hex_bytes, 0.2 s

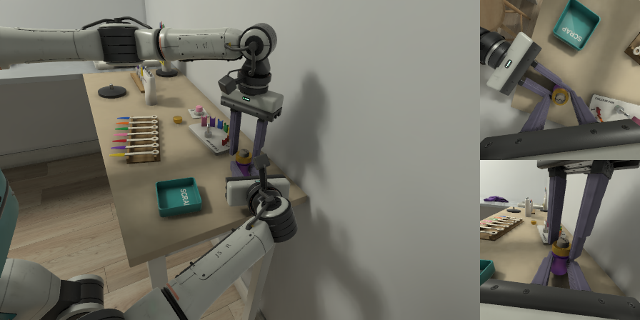R 44 416 553, -20 29 94, 98 0 21, 32. L 47 370 544, 0 100 0, -85 0 52, 51. Base. Camera 437, 6 58 81, 100 -10 0

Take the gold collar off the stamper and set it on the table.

800800800800800800FFF7FC8037FF8007FF7F2E9E800800800
